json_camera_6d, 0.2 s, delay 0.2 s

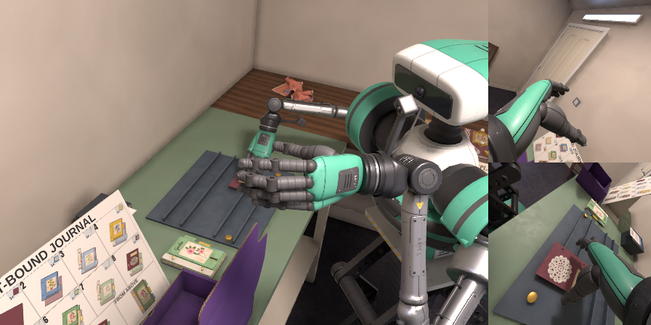R 68 26 1590, -2 74 67, -37 62 -69, 96, tips 1 -3 124, 21 129 107, 4 131 108, -12 131 105, -30 123 86. L 29 -8 675, -90 -20 39, 44 -28 86, 96, tips 15 12 123, 21 -106 124, 4 -106 125, -13 -107 122, -28 -104 102. Base. Camera 979, 6 -83 -56
{"right": {"position": [0.068, 0.026, 1.590], "rotation": [0.928, 0.263, -0.265, -0.372, 0.616, -0.694], "gripper": 0.096, "thumb": [0.001, -0.003, 0.124], "index": [0.021, 0.129, 0.107], "middle": [0.004, 0.131, 0.108], "ring": [-0.012, 0.131, 0.105], "little": [-0.030, 0.123, 0.086]}, "left": {"position": [0.029, -0.008, 0.675], "rotation": [0.064, -0.940, -0.336, 0.438, -0.276, 0.856], "gripper": 0.096, "thumb": [0.015, 0.012, 0.123], "index": [0.021, -0.106, 0.124], "middle": [0.004, -0.106, 0.125], "ring": [-0.013, -0.107, 0.122], "little": [-0.028, -0.104, 0.102]}, "base": [0.000, 0.000, 0.000]}

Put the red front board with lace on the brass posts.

{"right": {"position": [0.067, 0.050, 1.606], "rotation": [0.928, 0.255, -0.270, -0.371, 0.616, -0.695], "gripper": 0.096, "thumb": [-0.001, -0.004, 0.123], "index": [0.021, 0.129, 0.108], "middle": [0.004, 0.131, 0.108], "ring": [-0.012, 0.131, 0.105], "little": [-0.030, 0.123, 0.086]}, "left": {"position": [0.029, -0.008, 0.675], "rotation": [0.063, -0.940, -0.336, 0.438, -0.276, 0.856], "gripper": 0.096, "thumb": [0.015, 0.012, 0.123], "index": [0.021, -0.106, 0.124], "middle": [0.004, -0.106, 0.125], "ring": [-0.013, -0.107, 0.122], "little": [-0.028, -0.104, 0.102]}, "base": [0.000, 0.000, 0.000]}
